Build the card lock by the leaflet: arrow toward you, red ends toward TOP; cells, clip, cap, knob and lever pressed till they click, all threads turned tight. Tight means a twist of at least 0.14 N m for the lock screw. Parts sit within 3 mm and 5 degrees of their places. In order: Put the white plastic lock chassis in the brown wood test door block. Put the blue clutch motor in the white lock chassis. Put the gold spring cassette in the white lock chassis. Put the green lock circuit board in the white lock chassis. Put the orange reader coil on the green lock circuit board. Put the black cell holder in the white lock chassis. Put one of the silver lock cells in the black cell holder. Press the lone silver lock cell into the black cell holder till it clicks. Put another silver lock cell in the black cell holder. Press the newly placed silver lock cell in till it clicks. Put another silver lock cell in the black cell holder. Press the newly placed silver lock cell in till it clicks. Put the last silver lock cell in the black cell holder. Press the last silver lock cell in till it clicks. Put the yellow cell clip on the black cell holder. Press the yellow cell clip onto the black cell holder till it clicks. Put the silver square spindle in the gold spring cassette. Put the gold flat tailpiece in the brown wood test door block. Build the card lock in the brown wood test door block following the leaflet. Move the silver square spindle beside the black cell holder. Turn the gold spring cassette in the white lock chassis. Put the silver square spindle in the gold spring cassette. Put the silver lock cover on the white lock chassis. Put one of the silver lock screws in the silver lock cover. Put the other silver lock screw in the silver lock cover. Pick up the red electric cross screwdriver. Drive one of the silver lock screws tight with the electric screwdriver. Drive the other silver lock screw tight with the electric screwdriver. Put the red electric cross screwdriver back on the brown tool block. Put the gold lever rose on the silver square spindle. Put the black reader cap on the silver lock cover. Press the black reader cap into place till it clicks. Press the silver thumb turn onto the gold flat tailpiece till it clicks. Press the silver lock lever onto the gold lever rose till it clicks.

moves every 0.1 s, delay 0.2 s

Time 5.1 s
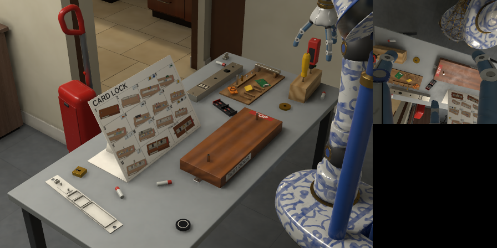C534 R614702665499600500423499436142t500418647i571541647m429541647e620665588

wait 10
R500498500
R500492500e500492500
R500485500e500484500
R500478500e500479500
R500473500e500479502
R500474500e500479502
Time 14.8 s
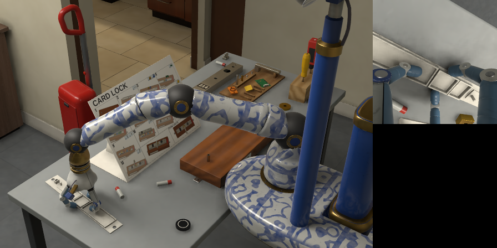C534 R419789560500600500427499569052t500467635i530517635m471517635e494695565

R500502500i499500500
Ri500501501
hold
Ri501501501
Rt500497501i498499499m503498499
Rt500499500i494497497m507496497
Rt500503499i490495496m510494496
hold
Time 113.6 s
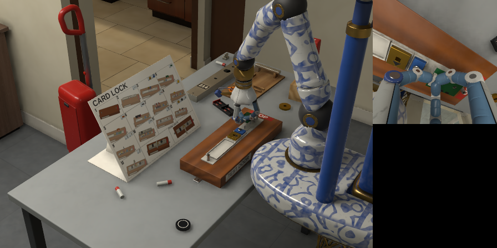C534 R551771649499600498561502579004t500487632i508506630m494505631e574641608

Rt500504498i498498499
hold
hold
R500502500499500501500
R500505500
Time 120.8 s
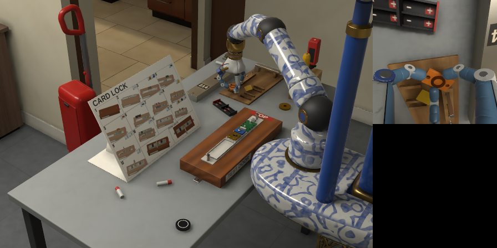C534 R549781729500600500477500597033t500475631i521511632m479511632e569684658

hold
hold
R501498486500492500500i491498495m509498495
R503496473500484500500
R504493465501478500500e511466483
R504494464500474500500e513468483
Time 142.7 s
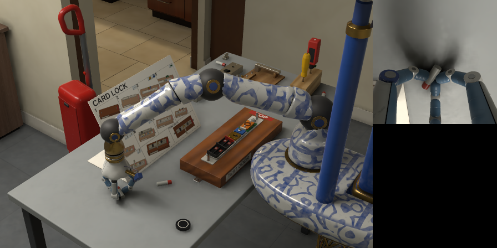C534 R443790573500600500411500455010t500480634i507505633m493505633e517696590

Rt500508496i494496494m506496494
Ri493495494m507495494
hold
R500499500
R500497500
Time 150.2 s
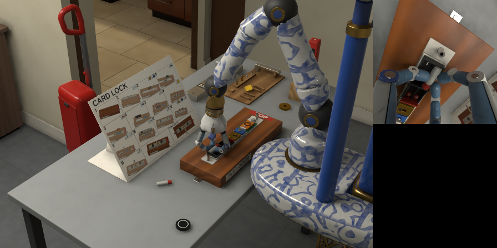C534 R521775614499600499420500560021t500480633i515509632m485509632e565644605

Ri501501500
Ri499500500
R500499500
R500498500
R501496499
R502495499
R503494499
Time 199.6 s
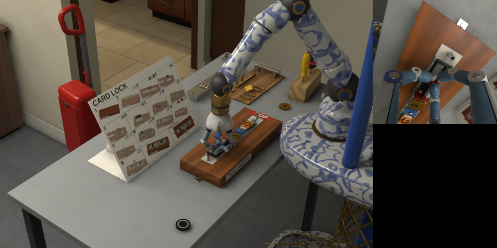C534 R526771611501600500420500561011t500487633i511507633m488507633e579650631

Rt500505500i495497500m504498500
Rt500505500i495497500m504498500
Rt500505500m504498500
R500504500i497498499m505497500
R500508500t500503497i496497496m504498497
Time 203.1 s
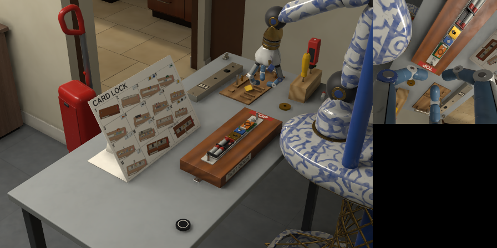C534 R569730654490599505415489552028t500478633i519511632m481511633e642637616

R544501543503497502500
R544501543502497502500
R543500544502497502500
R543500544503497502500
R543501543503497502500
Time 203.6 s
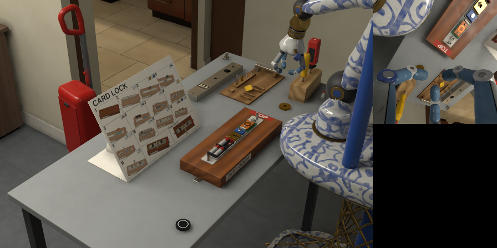C534 R591730676484598507413483547028t500478633i519511632m481511633e649638613

R544501543503497502500
R544500543503498502500
R544500544502498502500
R543501543502497502500
R543503544502497502500
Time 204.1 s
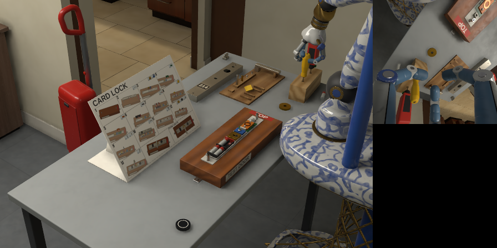C534 R613730698477597509412476542028t500478633i519511632m481511633e646637620

R542506543502498501500
R542511543502498501500e433504562
R537522539502498501500
R533535534502498501500
R525547525502499501500
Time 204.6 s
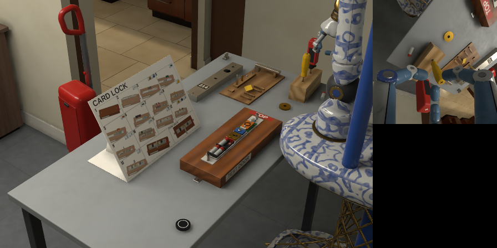C534 R634734719473596510412471537028t500478633i519511632m481511633e620638647

R516555515502499501500
R508559507
R503560503501500500500e499525539
R501558500e500526536
R500555499e502526533
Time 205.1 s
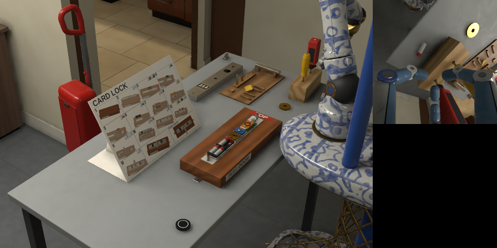C534 R642762727471595510411469534028t500478633i519511632m481511633e616651674

R501545499e504522526
R501534499e504517519
R500519499e502510510
Re500503504
hold
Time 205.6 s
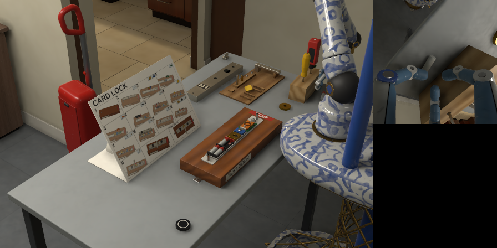C534 R642782727471595511411469535028t500478633i519511632m481511633e617661687

hold
R502507499
R503513498
R502515498501500501500
R501513499
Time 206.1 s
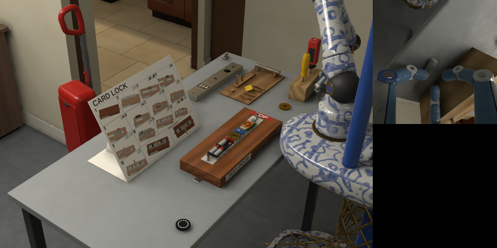C534 R643786726471595511411469535028t500478633i519511632m481511633e618663688

R501508499
hold
Rt500505501i496497500m504497500
hold
Rm504497500
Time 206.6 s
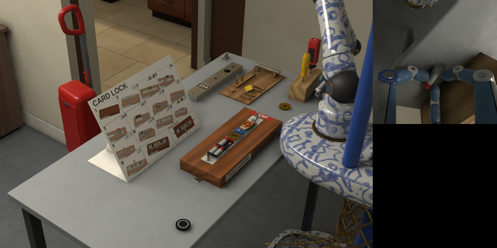C534 R643788726472595511411469534026t500480632i518511632m482511633e619664690

R498502501t500504500i496497500m505498500
Rt500499500i496497500m505497499
Ri495497500m505497499
Rt500498500i495496499m505496499
Ri495496499m505496499
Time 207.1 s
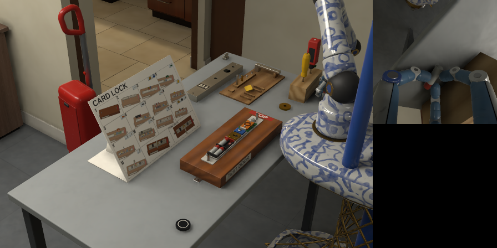C534 R643788726471595511411469534016t500483632i513508634m487509633e619664690

Ri495496499m505496499
Ri495496499m505496499
Ri494496499m505496499
Ri494496498m505495498
Rt500502500i498497497m502497497
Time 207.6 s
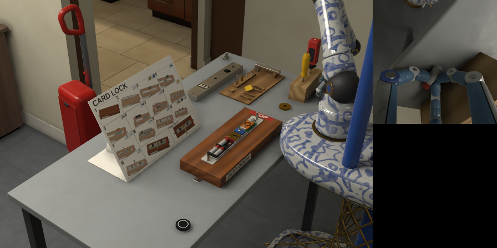C534 R643788726471595512411469534011t500482632i509507634m492507634e619664690

R501502500t500504499i496496495m504496495
Rt500506497i494494493m507494493
Rt500506497i493493493m508493493
hold
R500500500
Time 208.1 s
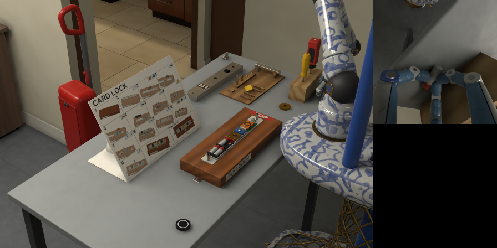C534 R643789726471595512411469534009t500482632i507507633m493507633e619664690

R500497500
R500492500
R501487500
R500485500
R500488500
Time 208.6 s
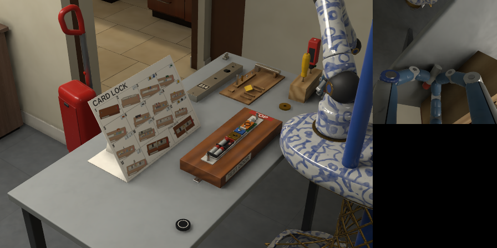C534 R643786726471595512411469534009t500482633i507506633m493506633e619662688

hold
hold
hold
R500487500
R500473500e493487484
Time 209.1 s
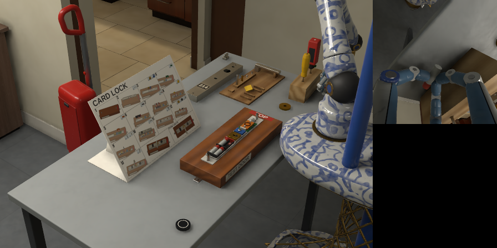C534 R643783726471595512412468534009t500482633i507506633m493506633e619661687

R500459500
R499451500499500500500
R500445500
R499444498
R496445496499500499500e498478463
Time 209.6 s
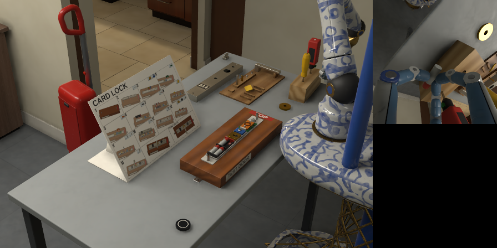C534 R643762726471595512412469535009t500482633i507506633m494506633e617650673

R491444492e499478458
R483450484499501499500
R475458476499502498500
R468470468498502498500
R463482464498502498500t500507496i494494495m505494495
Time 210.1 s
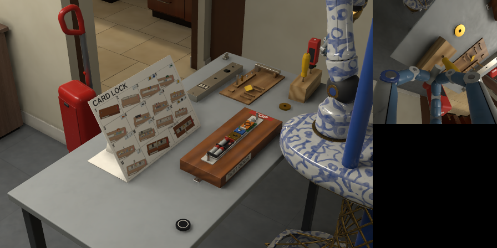C534 R634734718474596512412471537008t500481633i507506633m494506633e620638647

R460492463498503498500
R458496462498503497500
R458497461498503497500
R457499461498503497500
R458499460498503497500
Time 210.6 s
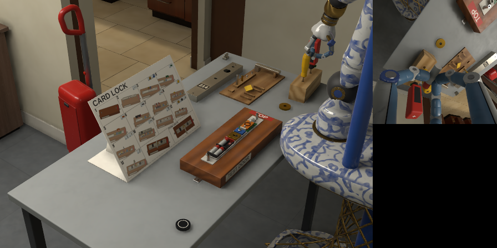C534 R615730701479597511412476542008t500481633i507506633m494506633e645637621

R458500461498503497500
R457500460497503498500
R457500460497503498500
R457500461497503498500
R457500460497503497500
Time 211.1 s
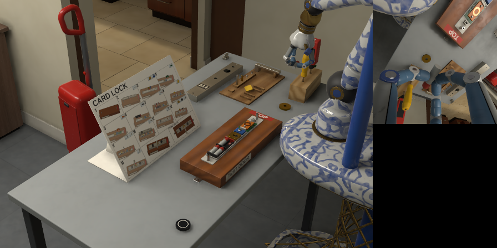C534 R592730679486599509414483548008t500481633i507506633m494506633e648638614

R457500460497503497500
R458500460496503498500
R458500460496503498500
R456500460496503498500
R456500460497503498500t500508495i495494495m504493496
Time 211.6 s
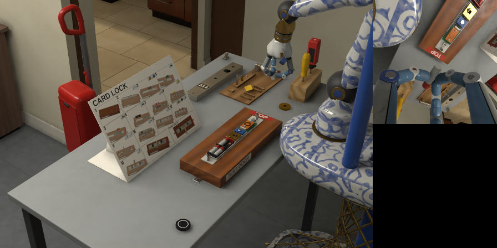C534 R572730661492599507416490554008t500481633i507506633m494506633e642636617

R457500460497503498500
R457501460497503499500
R457502460496503499500
R458507460496502498500
R459515462497502498500
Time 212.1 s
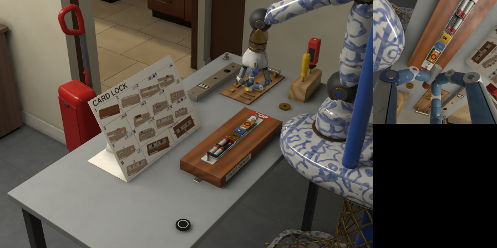C534 R548730639498600503420496560008t500481633i507506633m494506633e626635624

R464527467498502499500
R470538473498502500500
R480548481497501500500
R488553488
R495554494
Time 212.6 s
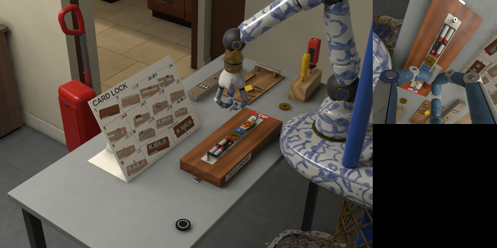C534 R534746625501600500422500562008t500481633i507506633m494506633e602639631

R498552497
R500543499
R500531500
R501517500
hold
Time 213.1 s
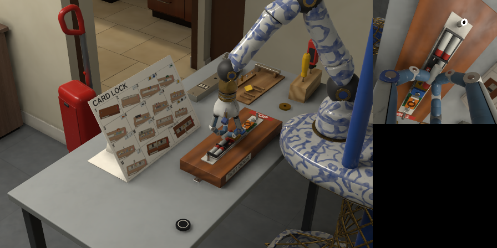C534 R532769624501600500422501562008t500481633i507506633m494506633e587646634

hold
hold
R501502499i496493495m503493496
R501503499
R501504499501499499500
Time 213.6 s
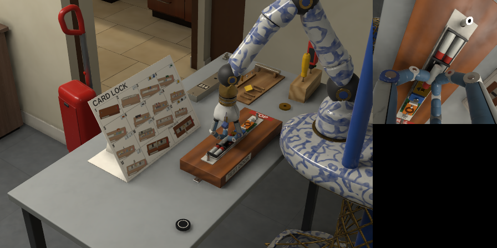C534 R533771624500600499422501562008t500481633i507506633m494506633e586646634

R501503499
R501504499
R501504499
R501505500
R500504500
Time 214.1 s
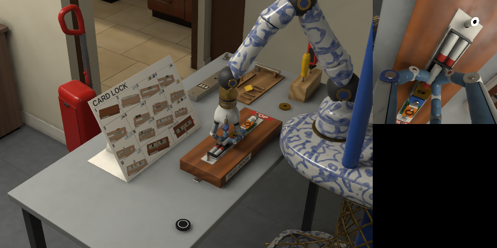C534 R533773623501600500421501561008t500481633i507506633m494506633e584647633

R500503500
hold
hold
hold
Rt500504497i498496498m501496499
Rt500501500i499500500m501500500
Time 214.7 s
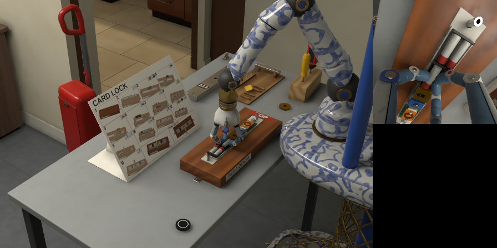C534 R533774623501600500421501561008t500481633i507506633m494506633e583648633

Rt500499500i501501500m499501500
Rt500498500i502501500m498501500
Rt500497500m498501500
Rt500495500i508504500m492503500
Rt500495500i510504500m490504500
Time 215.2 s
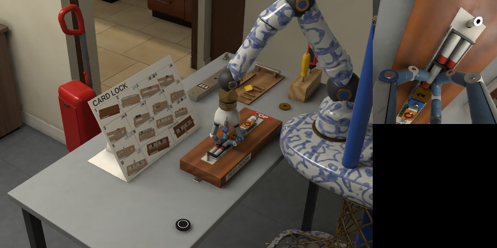C534 R533774623501600500421501561013t500479633i508507633m492507633e583648633

Rt500499500i509503500
Rt500502500i507502500m494502500
Rt500503500
R500499500
R500498500i500500499
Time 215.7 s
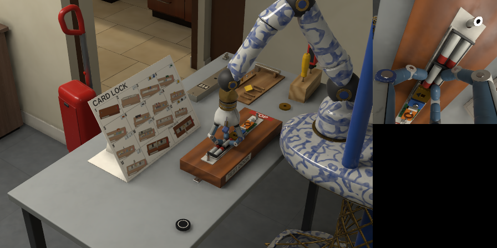C534 R533774623501600500421501561028t500478633i519511633m482511633e583648633

R501497500i499500500
R502496499
R503495498500500501500
R503494497
R503495497
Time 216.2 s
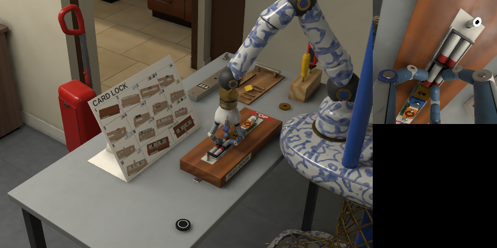C534 R534773623501600500421500561027t500478633i519511633m482511633e585647633

R501497499
R500499500
hold
Rt500505500i496497500m505497500
hold
Rt500505500i495497500
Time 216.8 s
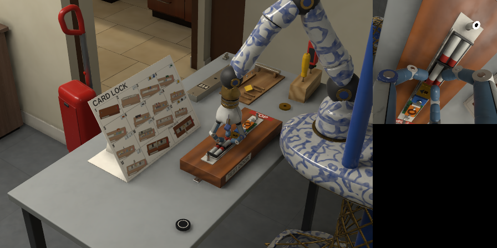C534 R535771622500600500421500561026t500479633i518511633m482511633e586646633

Rt500504500i495497500m505497500
Rt500504500i495497500m505497500
Rt500504500i495497500m505497500
Rt500505499i495497499m505497499
Rt500505499i495497499m505497499
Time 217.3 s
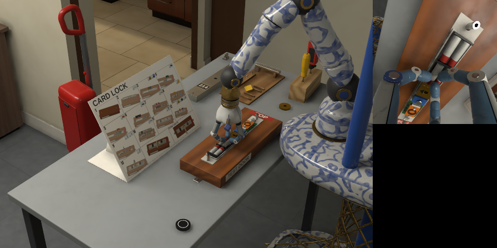C534 R534771622500600500421500561011t500486633i511506633m489507633e586646633

Rt500505500i495497500m505497500
Rt500505500i496498500m504497500
R500502500t500505500
R500507500t500503498i496498497m504497497
R500510500t500503497i494497496m506497496
